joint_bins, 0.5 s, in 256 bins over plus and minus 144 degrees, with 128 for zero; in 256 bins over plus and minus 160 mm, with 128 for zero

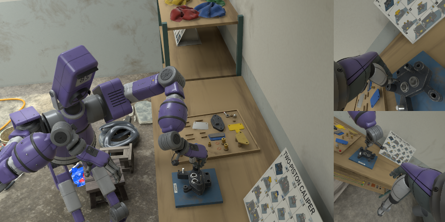R joints 129 42 -65 111 -89 82 -156, 481 -55 1089, 0 1 -100, 67 74 1, 96, tips 15 -12 123, 21 106 124, 4 106 125, -13 107 122. L joints -22 137 40 104 78 -92 112, 514 352 927, -20 18 -96, -43 -90 -8, 0, tips 15 -38 125, 16 -54 126, 6 -44 68, -10 -42 60. Torso joints 345. Base. Camera 1479 -371 2014, -71 43 -55, 56 83 -7

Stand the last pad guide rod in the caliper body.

128 128 128 128 128 128 128 255 128 128 128 128 128 128 128 128 128 128 128 128 128 128 128 128 128 128 128 0 128 128 128 128 128 128 128 128 128 128 128 128 128 128 128 128
